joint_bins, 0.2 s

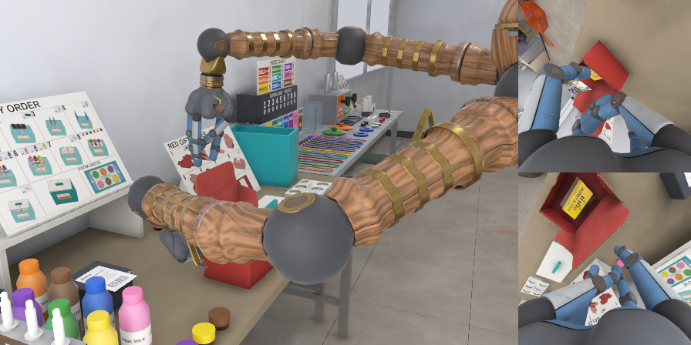R joints 12 98 -92 70 92 -87 61, 813 38 1058, 10 -1 -99, 99 -5 10, 0, tips 0 28 160, 32 6 190, -1 36 190, -33 4 190. L joints 60 72 -96 88 117 -66 -75, 698 214 879, -4 -72 -69, 3 69 -72, 0, tips 0 -34 116, 47 0 179, 0 7 139, -47 0 179. Torso joints 300. Base. Camera 160 1099 1377, 41 -87 -29, -90 -43 0

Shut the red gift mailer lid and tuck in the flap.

129 126 128 131 126 129 130 0 128 128 128 128 128 128 128 128 128 128 128 128 124 125 127 130 123 133 133 0 128 128 129 128 128 128 128 128 128 128 128 128 128 128 128 128
